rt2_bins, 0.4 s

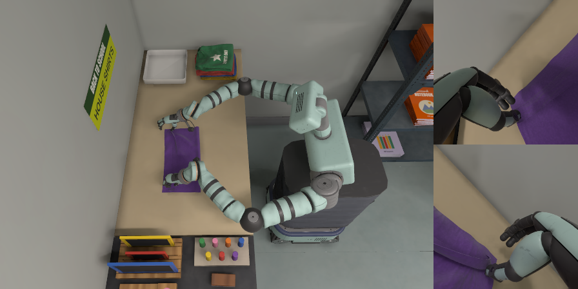R 812 -184 826, 34 0 -94, 94 0 34, 41, tips 13 13 105, 18 66 105, 3 66 105. L 757 128 843, 14 0 -99, -99 0 -14, 10, tips 13 -27 104, 17 -50 105, 4 -51 105. Base. Camera 543 697 2129, 1 -52 -86, -100 0 -1

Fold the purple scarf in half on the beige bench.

0 128 128 128 128 128 128 126 128 128 128 128 128 128 128 128 128 109 128 119 129 145 128 219 128 126 128 128 128 128 128 128 128 128 128 128
